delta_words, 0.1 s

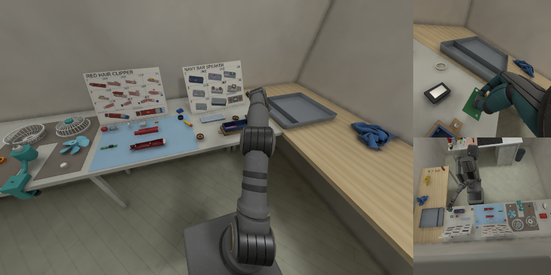R 312 470 668, -8 95 29, 96 0 27, 4, tips 13 28 105, 13 51 105, 6 38 52. Base. Head -16 44. Camera 549, 0 70 72, 100 0 0

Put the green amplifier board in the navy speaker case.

R left 61 up 6 near 16 tipaway 0 close 4t501514495i502487495m500500500 B500500500
